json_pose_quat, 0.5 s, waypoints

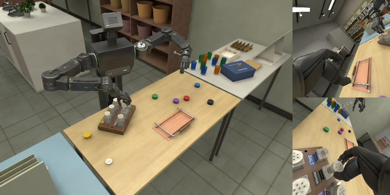R 408 -84 143, 0 0 -100, 21 98 0, 28, tips 12 17 104, 20 59 105, 6 58 105, -8 36 47, -18 35 43. L 401 358 252, 38 -33 -86, -66 55 -50, 49, tips 13 -8 105, 20 -70 105, 5 -70 105, -8 -34 55, -17 -32 50. Base. Camera 1330 -464 970, -68 40 -61, 49 87 2
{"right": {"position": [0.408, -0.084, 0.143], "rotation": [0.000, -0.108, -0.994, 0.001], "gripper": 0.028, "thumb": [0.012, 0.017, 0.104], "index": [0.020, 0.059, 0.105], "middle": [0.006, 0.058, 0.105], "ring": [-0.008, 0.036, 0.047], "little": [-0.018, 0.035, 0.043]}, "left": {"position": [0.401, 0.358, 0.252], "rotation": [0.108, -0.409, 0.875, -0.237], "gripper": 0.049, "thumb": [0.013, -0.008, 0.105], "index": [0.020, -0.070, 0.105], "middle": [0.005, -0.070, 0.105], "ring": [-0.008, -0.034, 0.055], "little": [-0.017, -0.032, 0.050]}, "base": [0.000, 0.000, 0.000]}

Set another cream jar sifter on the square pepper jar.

{"right": {"position": [0.407, -0.083, 0.127], "rotation": [0.001, -0.108, -0.994, 0.001], "gripper": 0.014, "thumb": [0.014, 0.037, 0.099], "index": [0.019, 0.048, 0.102], "middle": [0.005, 0.050, 0.102], "ring": [-0.008, 0.035, 0.047]}, "left": {"middle": [0.005, -0.071, 0.106]}}
